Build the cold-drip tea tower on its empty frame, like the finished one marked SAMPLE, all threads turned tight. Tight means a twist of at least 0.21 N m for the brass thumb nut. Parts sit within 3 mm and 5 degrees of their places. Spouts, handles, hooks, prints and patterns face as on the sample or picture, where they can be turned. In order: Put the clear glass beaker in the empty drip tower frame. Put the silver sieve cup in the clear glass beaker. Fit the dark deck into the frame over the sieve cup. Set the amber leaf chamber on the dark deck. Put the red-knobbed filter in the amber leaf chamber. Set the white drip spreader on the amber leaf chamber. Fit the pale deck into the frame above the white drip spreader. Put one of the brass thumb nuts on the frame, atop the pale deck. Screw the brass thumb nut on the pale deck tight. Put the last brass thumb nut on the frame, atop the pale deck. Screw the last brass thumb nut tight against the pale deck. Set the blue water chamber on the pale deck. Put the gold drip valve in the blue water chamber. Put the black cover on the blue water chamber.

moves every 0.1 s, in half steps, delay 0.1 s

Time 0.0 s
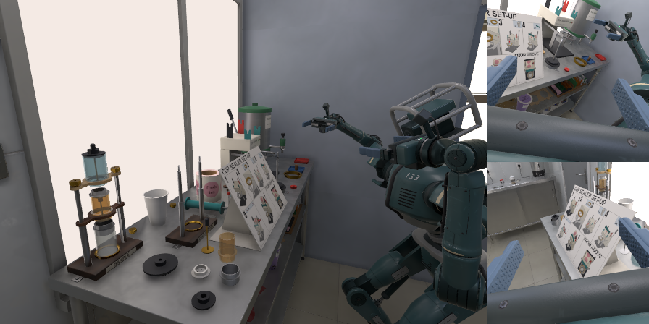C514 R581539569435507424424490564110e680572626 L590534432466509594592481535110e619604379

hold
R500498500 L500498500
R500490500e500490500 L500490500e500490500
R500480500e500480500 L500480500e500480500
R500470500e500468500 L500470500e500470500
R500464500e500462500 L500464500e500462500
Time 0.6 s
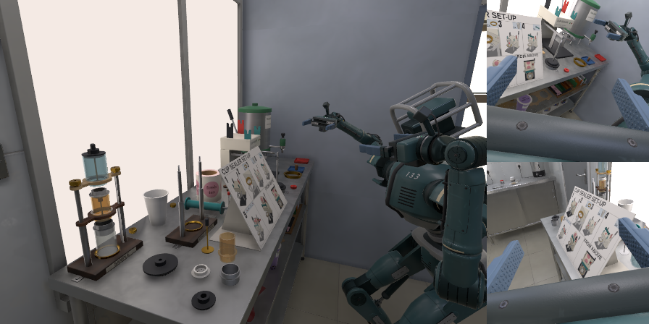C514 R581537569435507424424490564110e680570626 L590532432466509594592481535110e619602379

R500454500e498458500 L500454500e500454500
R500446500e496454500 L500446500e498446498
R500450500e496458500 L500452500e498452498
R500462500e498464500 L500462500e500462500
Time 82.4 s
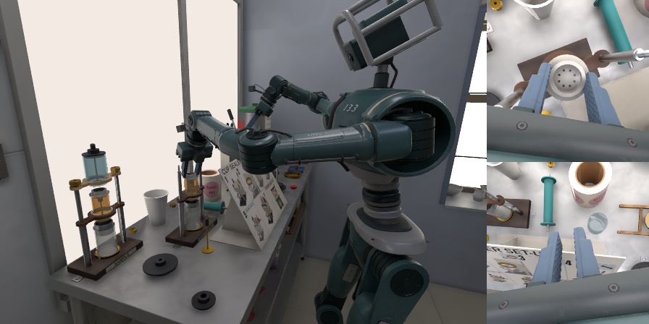C514 R501537537443582504508500600016e587513581 L451571476474591534580500560039e507532395

R494532543499504496500
R492546562497508492500 L500500500
R492560576494512487500 L500490500
R493566582494516483500 L500474500
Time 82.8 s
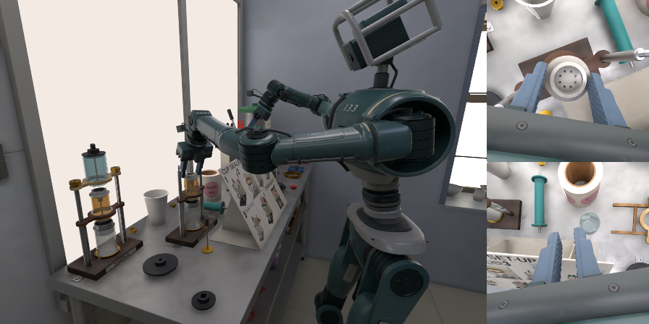C514 R500544545445584505510501599016e591517581 L451571476474591533580501560048e507532396

R493568582493518481500 L500448502
R493570582493518481540 L502426498
R493570582493518481540 L506414483500496500500
R493570582493518481540 L513410462502490502500
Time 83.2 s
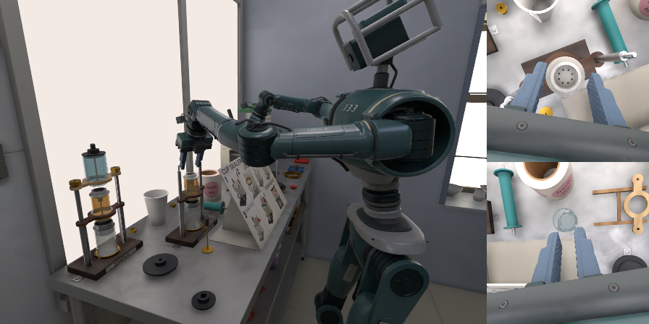C514 R499558562458590506523504597021e592520582 L451562476474591533580501560048e506526396

R492570578493518481540 L520422437503484504500
R494572575493518479540 L527436418503480504500
R494574575493518479537e457486494 L532452407503476504500
R494574575493518481500e449484493 L533464401503474504500
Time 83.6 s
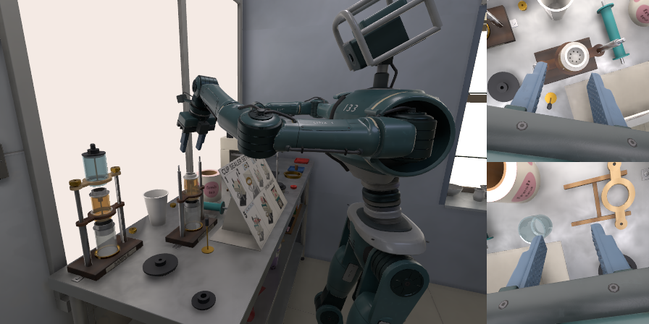C514 R497573579473596506536505593057e587519581 L455545464469590531573502568048e506520384

R494574573496518482500 L535474399503472504500
R495578571495518480500 L537482396503472504500
R495582567493518481500 L537488394503474504500
R494586561493518481500 L537490394503474504500
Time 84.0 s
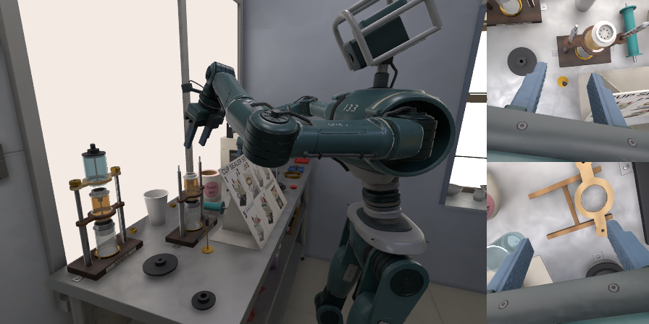C514 R496590595488599503548503588085e574517579 L463539443460588526559503581048e511519364

R495584551496514484500 L537492394503474504500
R497576539497508490500 L537496394503474504500
R499558522499504496500 L536498392503472504500
R499538510500502498500 L538498392503472504500
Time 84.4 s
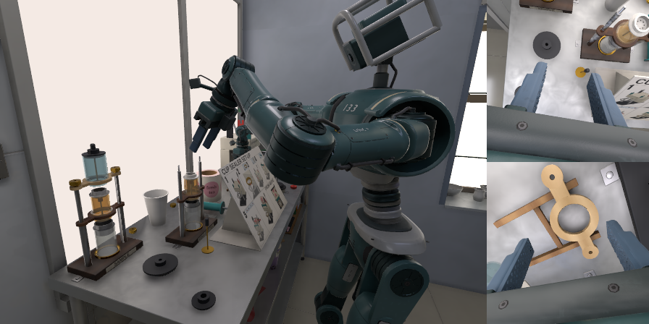C514 R495607606499600500557501582085e557525573 L470537421452585520543502590048e520520345

R499518504 L538502392503474504500
L539504394503474504500
L539504394503474504500
L539504396503476504500
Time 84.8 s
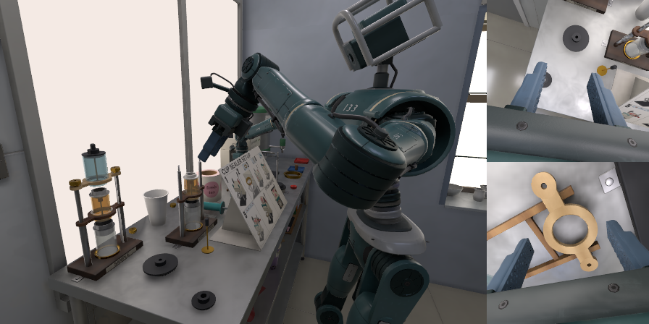C514 R495612607500600499557500582085e554529570 L479537395445583511522501598048e541522325

L535504401502480502500
L531506413500486502500
L522506439
L515504460
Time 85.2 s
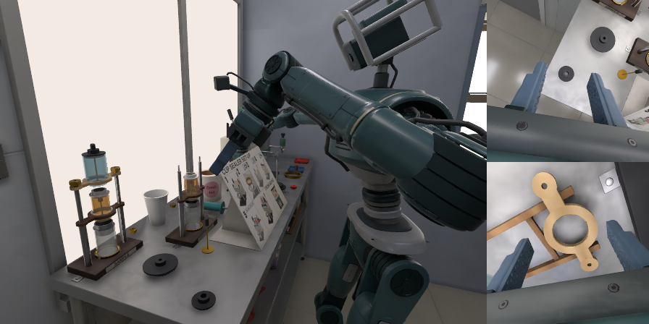C514 R495612607500600500557500582085e554529570 L486538376442582505509500600048e560521316

L508502481
hold
hold
hold
